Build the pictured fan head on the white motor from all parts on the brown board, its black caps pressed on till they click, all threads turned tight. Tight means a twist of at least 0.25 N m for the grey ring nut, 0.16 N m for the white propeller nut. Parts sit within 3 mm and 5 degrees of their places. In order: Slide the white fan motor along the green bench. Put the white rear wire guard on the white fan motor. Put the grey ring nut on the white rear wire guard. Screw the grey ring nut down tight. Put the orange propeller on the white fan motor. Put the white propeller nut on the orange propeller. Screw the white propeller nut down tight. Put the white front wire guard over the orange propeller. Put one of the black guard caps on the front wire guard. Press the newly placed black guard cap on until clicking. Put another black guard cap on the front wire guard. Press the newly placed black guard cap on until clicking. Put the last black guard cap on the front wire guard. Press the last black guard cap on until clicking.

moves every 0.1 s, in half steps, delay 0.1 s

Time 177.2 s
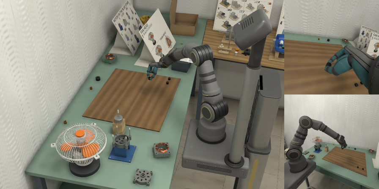C536 R505780671467590473437500577005t512526604i514549605m505538553e567703601

R406460382500462500500
R410462380500462500500
R411464378498462500500
R415464375498460500500
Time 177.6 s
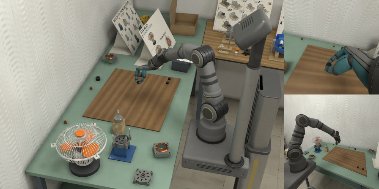C536 R489773650474591467421499561005t512526604i514549605m505538553e567700594

R417468373500460500500
R420470370500460500500t503510498
R424474368500460500500
R430476365498460500500
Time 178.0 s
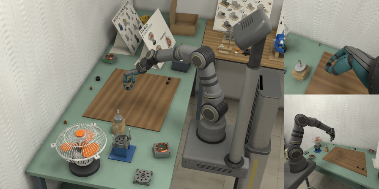C536 R476768627483591461409500541005t513526604i514549605m505538553e566700590

R433480362500460500500
R437482358500460500500
R441486357500460500500
R446488354498460500500
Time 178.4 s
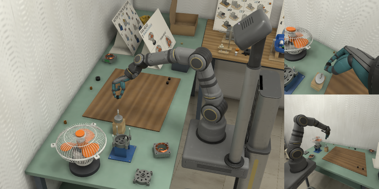C536 R465764602493591459401500517005t514526605i514549606m505538553e562700587

R450492354498460500500
R454494351498458500500
R456496351500458500500
R460498350500460500500
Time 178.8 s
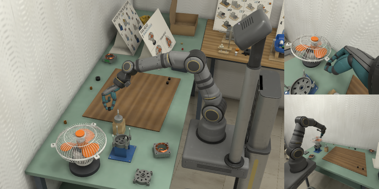C536 R457763576504591458400500492005t514526605i514549606m505538553e555703585

R462500350500460500500t500510497
R462500350498460502500
R462500352498460502500
R465502358498462502500
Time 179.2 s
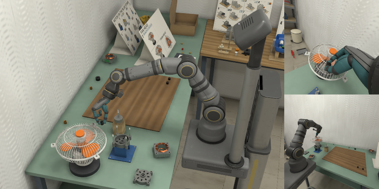C536 R450763550514591460405500468005t513526604i514549606m505538553e545708582

R469506371498466500500
R475516397498472500500
R481526426498480500500
R490540459
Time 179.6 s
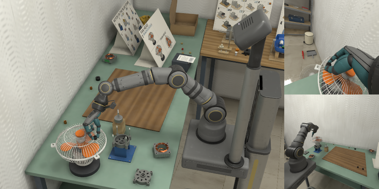C536 R446766530521590463413500451005t513526604i514549606m505538553e535718576

R495548482
R499536496
R500518502
hold
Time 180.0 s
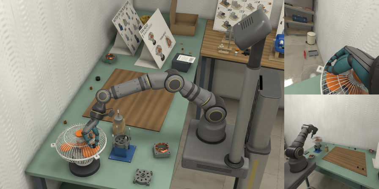C536 R445772527521590463413500450005t513526604i514549606m505538553e533720575

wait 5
R500498502
R501498504
hold
hold
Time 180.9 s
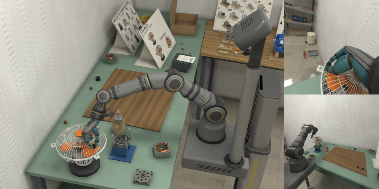C536 R445772528521590463413500450005t513526604i514549606m505538553e533720576

hold
R507506491
R513512480
R516518473
R513520478
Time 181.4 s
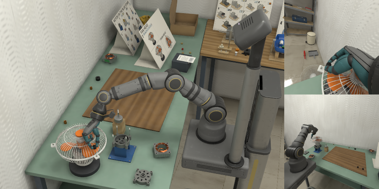C536 R447774526521590463413500450005t513526604i514549606m505538553e534719575

R508522487
R503520495
R502516500
R500514502
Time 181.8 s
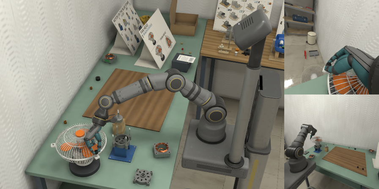C536 R448778523521590463413500450005t513526604i514549606m505538553e534719575

R500512502
R500512502
hold
hold
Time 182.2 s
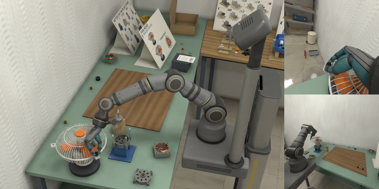C536 R448780523521590463413500450005t513526604i514549606m505538553e533720575

R500500502
hold
hold
R500500502
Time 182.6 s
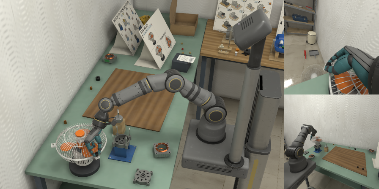C536 R448780523521590463413500450005t513526604i514549606m505538553e533720575

R500502502t501507498i500493498
Rt500502499i500498499
Rt500499500i501500500
Rt500499500i501501500
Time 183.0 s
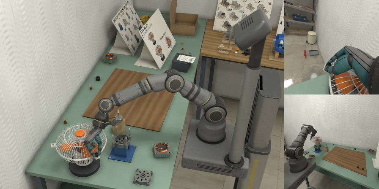C536 R448781523521590463413500450006t513525604i514550606m505538553e533720575

Rt500498500i500502500
Rt500498500i499502500
Rt500497500i499503500
Rt500499500i499504500m500500502
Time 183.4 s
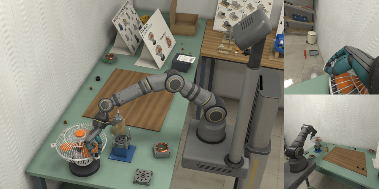C536 R448781523521590463413500450010t513523604i513552606m505538553e533720575

Rt500501500m500501503
Rm500499504
R500498502m500499506
R500494502
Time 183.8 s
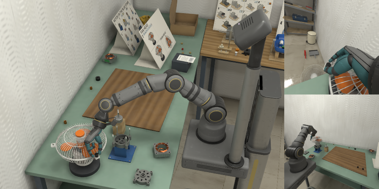C536 R448781523521590463413500450010t513523604i513556606m505537558e533720575

R500488502m500501503
R500484502m500500502
R500482502t500503500i500495500m500500502
R500484502t500505500i501493500m500499502
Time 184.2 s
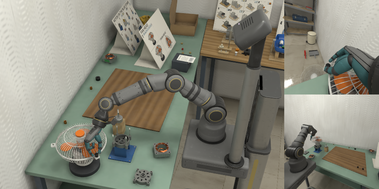C536 R448779523521590463413500450009t513524604i513555606m505537561e533719575

R500486502i501493500
Rt500505500i501493500
Rt500504500i501493499
R500500502t500504500i501494499
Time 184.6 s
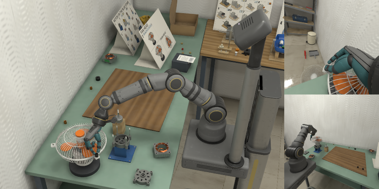C536 R448777523521590463413500450000t513530605i514546606m505536563e534719575

R500502502t499505500i500496499
R500506502t500505500
R500508502t500505500
R500510502t501504499i501496499m500500499
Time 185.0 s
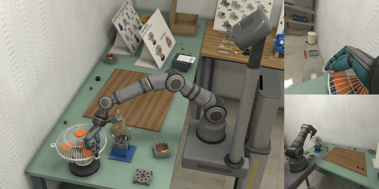C536 R448778523521590463413500450000t513534605i514544606m505536563e533719575

R500512502t500505498i501494498m500500498
R500516502t500509497i501490497m500500497
R500518500t500511496i502488496m500500497
R500518500t500508497i502492497m500500497
